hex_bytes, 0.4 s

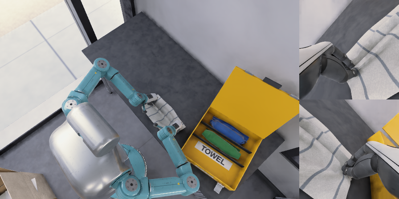R 108 1322 346, 0 100 0, 77 0 64, 0, tips 13 42 124, 22 46 124, 3 46 124. L -37 1323 530, 0 100 1, -81 0 -59, 0, tips 17 -36 124, 21 -51 126, 4 -50 125. Base. Camera 1339, -4 92 39, 100 4 0

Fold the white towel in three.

8057F571680E7F07F9FFF80080080080080080080080080080880F7127F48187FFFFF8037EF7F97FF80C7FF7FF80C7FD800800800
